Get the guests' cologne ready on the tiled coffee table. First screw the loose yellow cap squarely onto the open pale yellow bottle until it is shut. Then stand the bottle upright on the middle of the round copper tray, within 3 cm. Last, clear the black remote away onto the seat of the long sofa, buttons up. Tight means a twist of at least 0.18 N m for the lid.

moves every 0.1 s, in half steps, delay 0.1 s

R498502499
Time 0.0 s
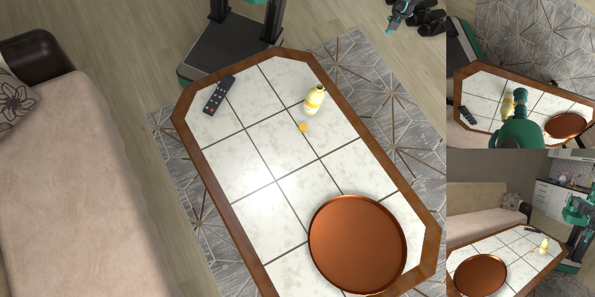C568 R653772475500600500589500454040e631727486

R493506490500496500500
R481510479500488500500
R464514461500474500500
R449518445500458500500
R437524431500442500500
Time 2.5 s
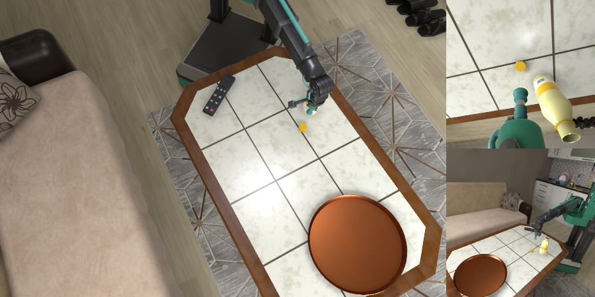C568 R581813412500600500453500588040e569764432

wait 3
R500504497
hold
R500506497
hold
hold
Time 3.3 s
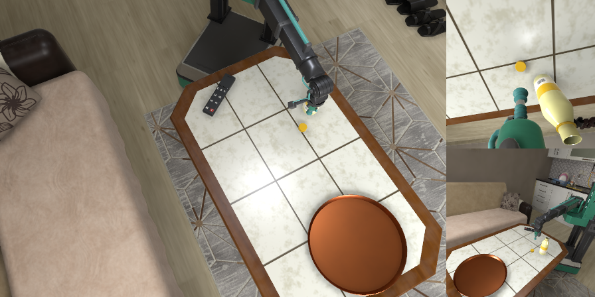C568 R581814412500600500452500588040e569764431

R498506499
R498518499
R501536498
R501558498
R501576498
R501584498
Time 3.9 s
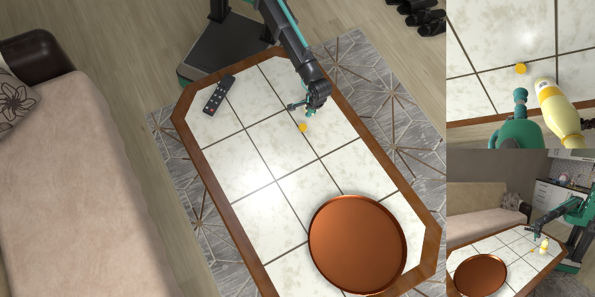C568 R582820412500600500452500588040e569770431

R503588500
R500584500
R500574500
R500558500
R501542498
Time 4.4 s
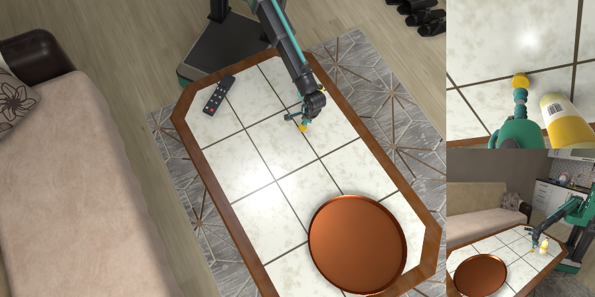C568 R582841412500600500452500588040e570788431

R500528497
R498520499
hold
R500506500
hold
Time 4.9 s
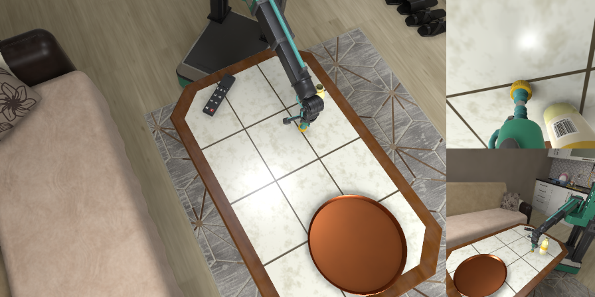C568 R582847412500600500452500588040e570794431

hold
hold
R501504498500500500460
hold
hold
R498504499
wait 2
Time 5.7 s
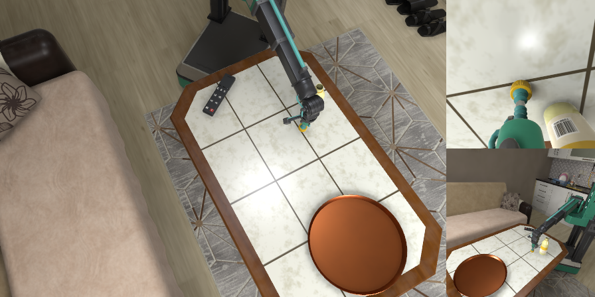C568 R582847412500600500452500588000e570794431

hold
hold
R501500498
R501486498
R500466500500496500500
R500438503500486500500
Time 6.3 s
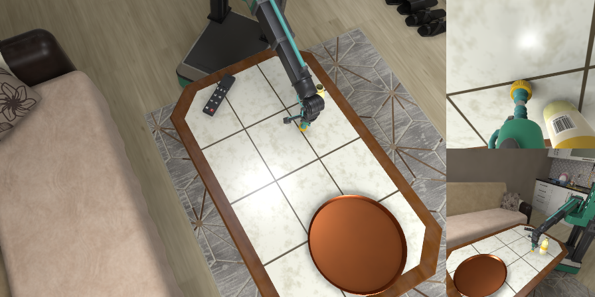C568 R582845412500600500452500588000e570792431

R502416507500472500500
R504402511500454500500
R506394512500438500500
R506394512500432500500
R506392512500430500500
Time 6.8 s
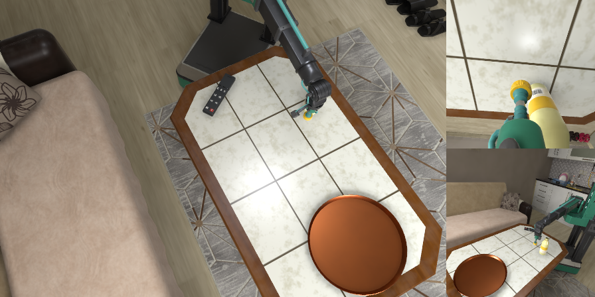C568 R583821414500600500424500565000e571773434

R505392514502430501500
R507396518502432501500
R513402530500432500500
R519412544500432500500
R526436562500434500500
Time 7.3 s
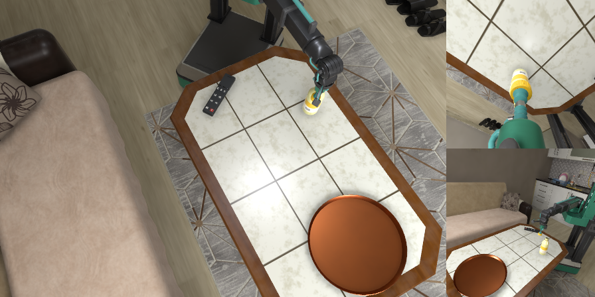C568 R585793420500600500400500508000e572748439

R531458573501436498500
R528482563501450498500
R521496545500468500500
R512504524502486501500
hold
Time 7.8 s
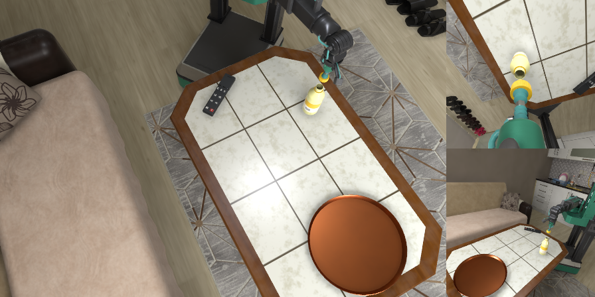C568 R592785436500600499406500465000e577739453

hold
R500504497500500500500
R500508497
R500520497
R500536497
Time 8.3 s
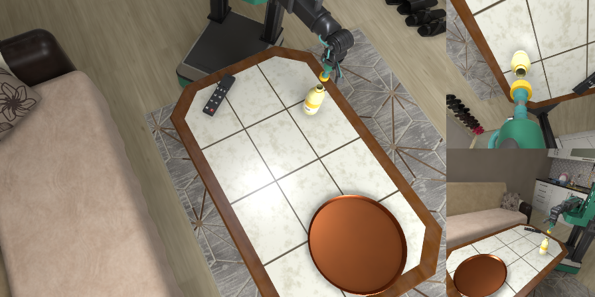C568 R592785436500600500407500464000e577739454

R500552497
R500560497
R500558497
R501546498
R501532498
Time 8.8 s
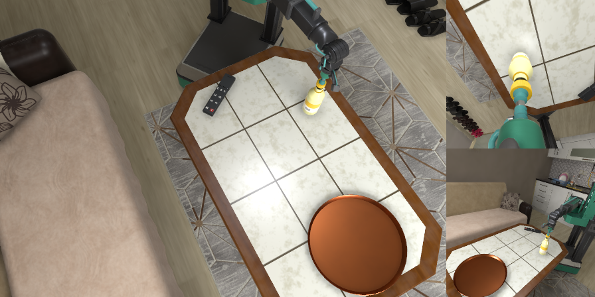C568 R592798436500600500407500464000e577749454

R501522498
R500516497
R498514499
R498510499
hold
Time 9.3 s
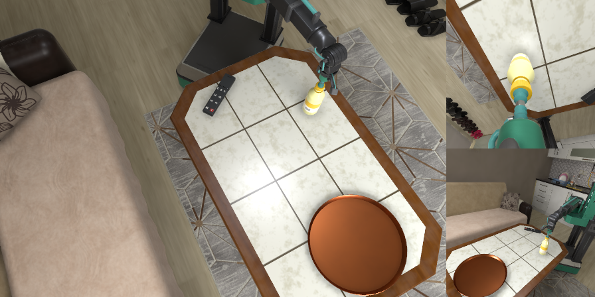C568 R592802436500600500407500464000e578754454

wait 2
R501510498500512500500
R501518498500530500500
R500516497500552500500
R500512497500572500500
R500514497500590500500
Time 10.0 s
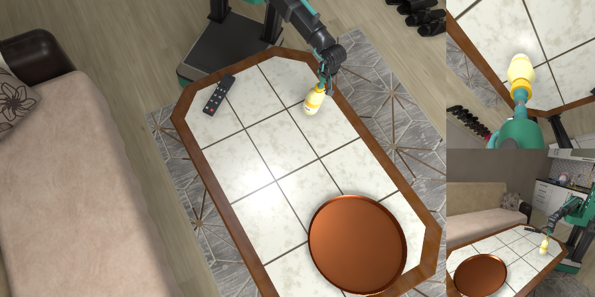C568 R592804436500600500401500484000e578755454

R500514497500602500500
R500514497500606500500
R500516497500610500500
R500516497500608500500
R500518497500608500500
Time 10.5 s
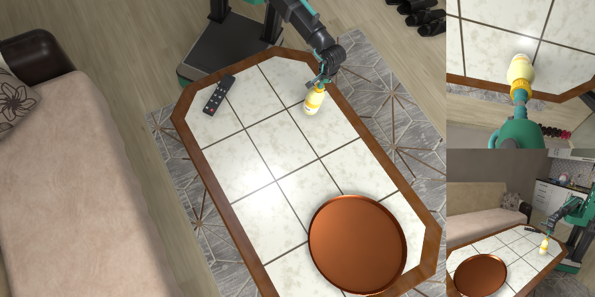C568 R592804436500600500425500566000e578756454

R498518499500610500500
R498518499501610498500
R500520497501608498500
R500522497502606501500
R500524497502606501500
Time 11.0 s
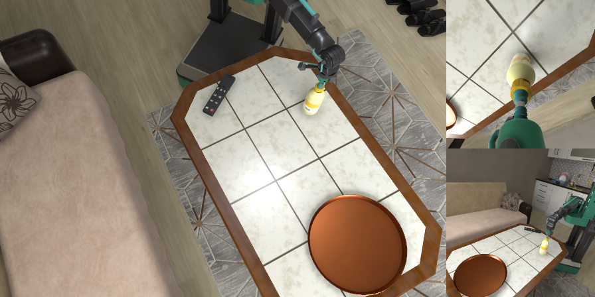C568 R592805436501600500511500599000e577756454

R498528499500608500500
R498530499500608500500
R501530498502608501500
R501530498503608500500
R501534498501608498500
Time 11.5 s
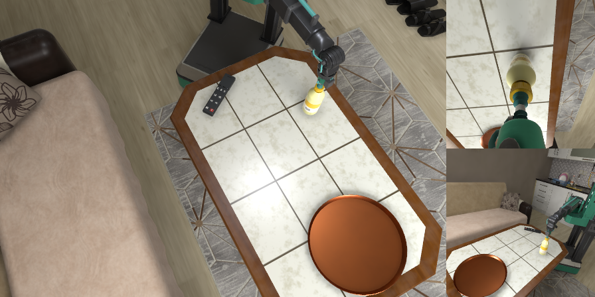C568 R592806436500600500587500549000e577758454

R501538498500608500500
R501540498502608501500
R500544497502606501500
R500546497503608500500
R502548497500608500500
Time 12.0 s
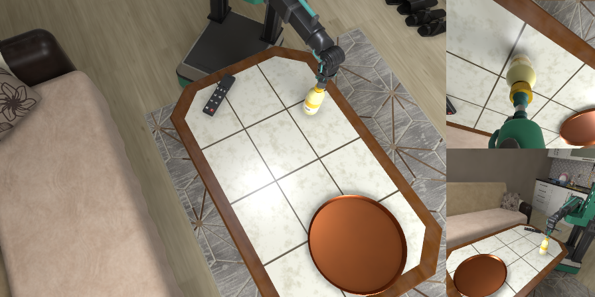C568 R592807436500600499591500458000e578758454

R502546497502610501500
R501546496502610501500
R501546496501608498500
R501546496500602500500
R501546496502596501500
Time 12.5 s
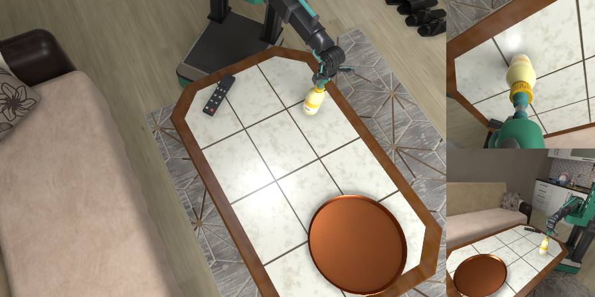C568 R592807436500600499518499402000e578758454

R502546497502576501500
R502508494500468500500
hold
R501510496500458500500
hold
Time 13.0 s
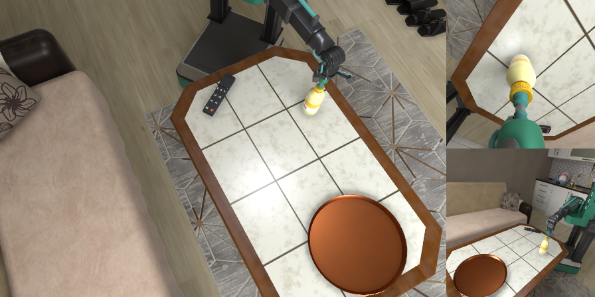C568 R592807436500600499490499401000e577757454

hold
R500508497
hold
hold
R500514500
R500520503503500500500
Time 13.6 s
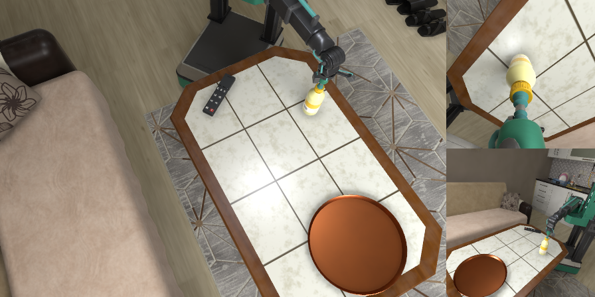C568 R592806436500600499498499400000e577757454

R500528503503504500500
R500534500502510501500
R500538500502522501500
R500540500502534501500
R500540500503542500500
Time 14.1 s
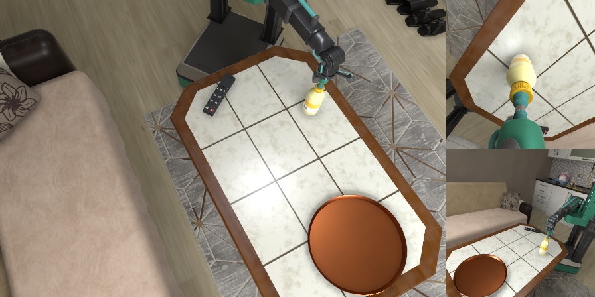C568 R592807436500600499490499400000e578758454

R501540498503546500500
R502540497502544501500
R502540497502542501500
R502540497502532501500
R501540496502522501500
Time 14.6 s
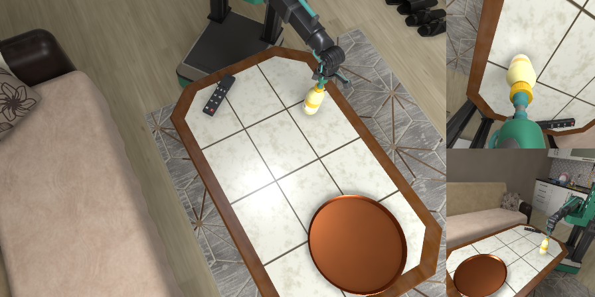C568 R592807436500600500456500410000e578758454

R501540496502514501500
R501540496502510501500
hold
hold
R501522496
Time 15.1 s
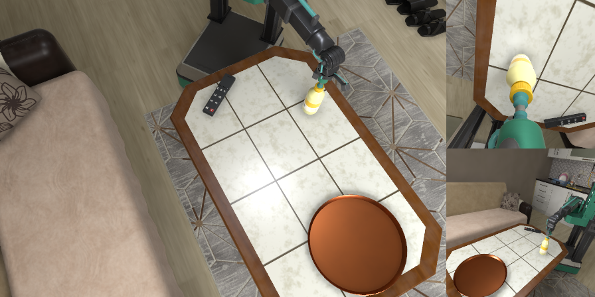C568 R592807436500600500447500415000e578758454

R502504494
R501480488
R503456480500502500500
R506442452
R513446422
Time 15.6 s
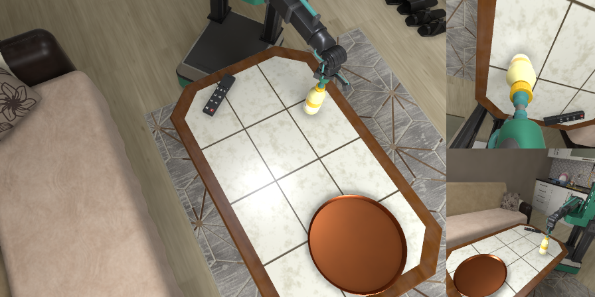C568 R593802434500600500445500416000e578754453

R516470398
R518490389
R519502384
R519504384
R519504387498500499500
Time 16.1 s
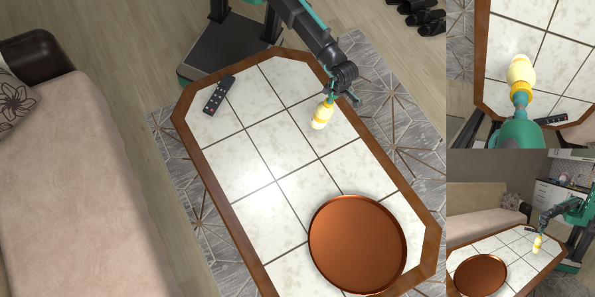C568 R597795410500600501445500416000e583748428

R517504386
R517504383497500498500
R519504384
R519502384496500499500
R519502384
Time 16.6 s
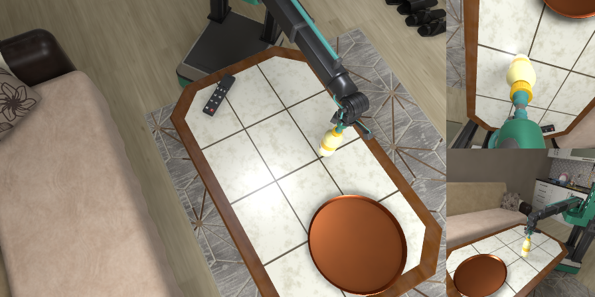C568 R601795383501600499445500416000e588748400

R518504389
R519504387498500499500
R516504388497500498500
R516502385
R517502386
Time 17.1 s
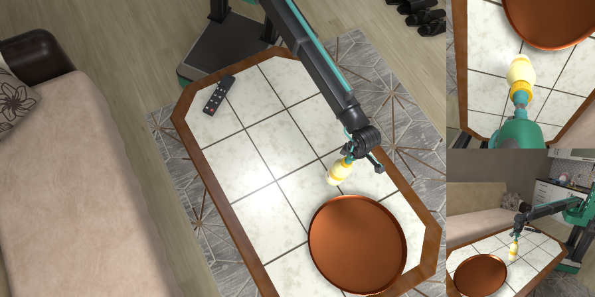C568 R606795351502600497445498416000e593749372

R520506385498500499500
R517514396
R514524408
R508534439
R504540471
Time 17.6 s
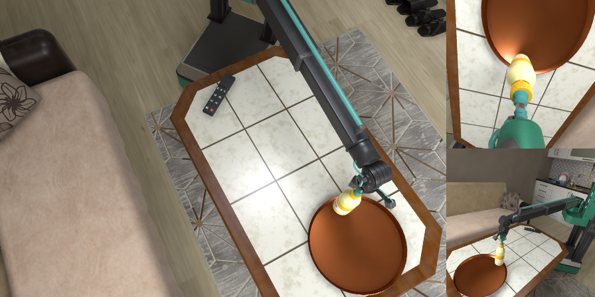C568 R610798323502600496445498416000e598752346

R500534493
R500528497500500500530
R500518500
hold
hold
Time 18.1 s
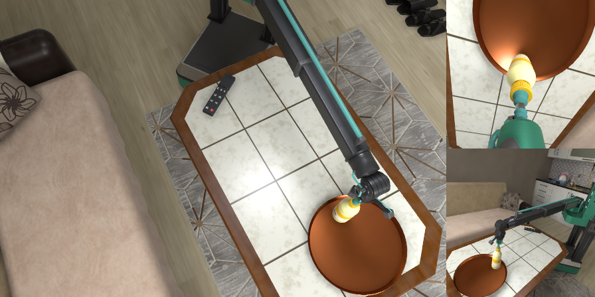C568 R611805320502600496445498416000e599758342

hold
hold
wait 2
R498502499
R498494499
R499488502
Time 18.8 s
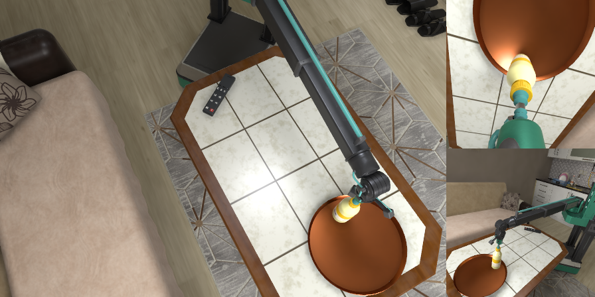C568 R611804320502600496445498416040e599757342

R498486506
R491486518
R485490531498500499500
R481496543492500497500
R480498547486500495500
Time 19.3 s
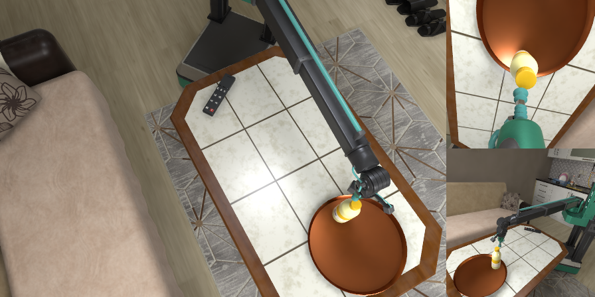C568 R609800323502600496445498416040e597754346

R477500551476500489500
R477504548462500484500
R477514548453500480500
R482526541449500477500
R487542528446500475500
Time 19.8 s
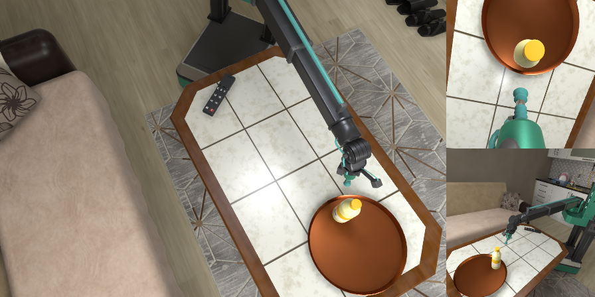C568 R604800336513594470444482419040e587756371

R493552512445500477500
R498558499445500477500
R503558490445500477500
R505558486446500475500
R506556485448500476500
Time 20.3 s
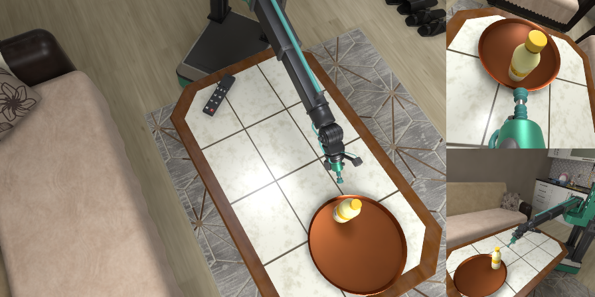C568 R602813340530565430438458434040e577779394

R500556483447500478500
R502556484445500477500
R505550486449498477500
R502542487454500481500
R498534489466500485500
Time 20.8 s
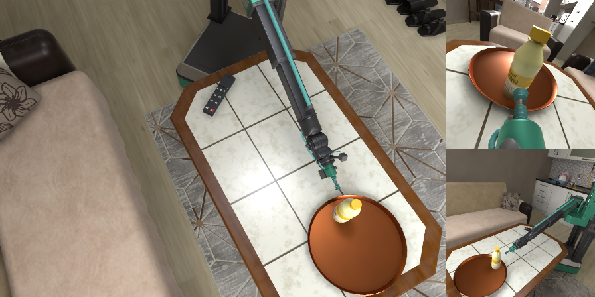C568 R604826337539520410428446457040e575810400

R500524493480500490500
R499516494489500494500
hold
hold
hold
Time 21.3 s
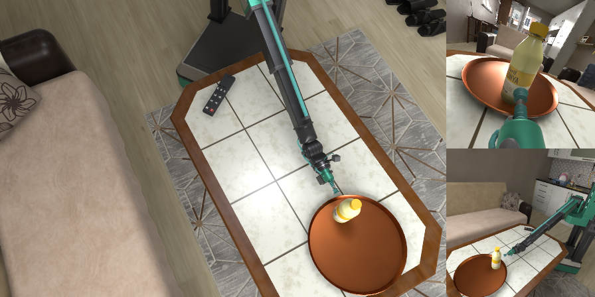C568 R604831335540500408423445467040e575824399

R505502486500500500460
R510500473
R513502462
R513502462
R511502471
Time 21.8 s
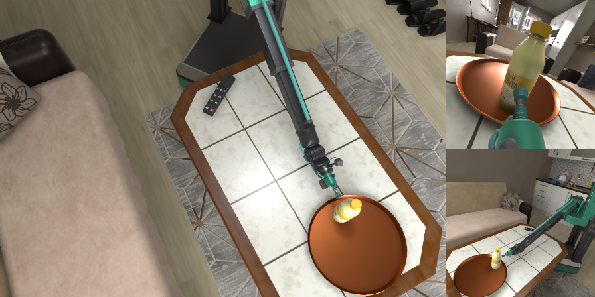C568 R606831331540500408423445467000e577823394

R508502483
R504504488
R503504490
hold
R500504497
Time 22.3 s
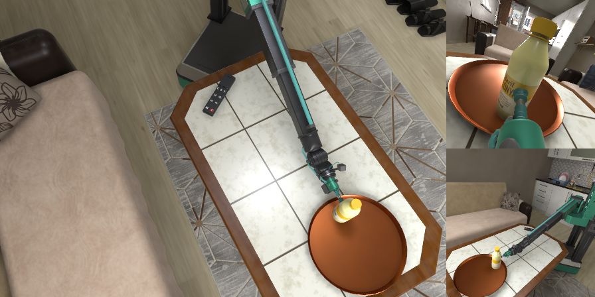C568 R608830326540500408423445467000e579823390

hold
hold
R502504494
R505504486
R509504474
R512504467
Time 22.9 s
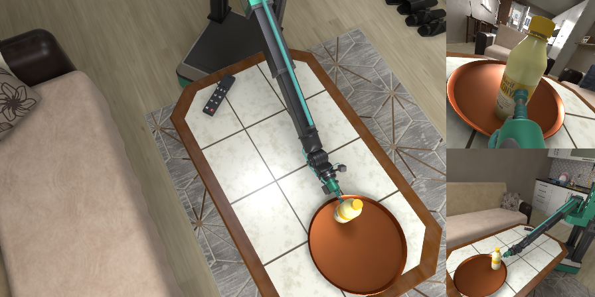C568 R609830324540500408423445467000e580823388

R514504461
R515504459
R515504456
R515504456
R517504458
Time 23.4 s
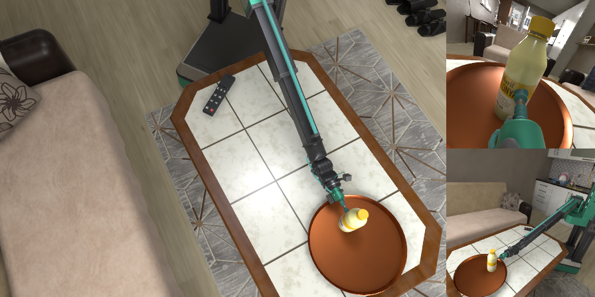C568 R612830315540500408423445467000e583824379

R517504458
R518504456
R515504456
R515504459
R513504462
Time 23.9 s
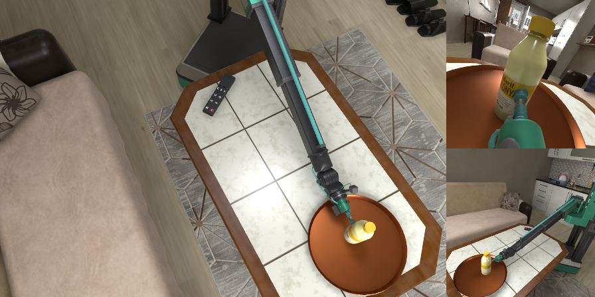C568 R617830304540500408423445467000e587824368

R510504473
R507504480500500500530
hold
R501504496
hold
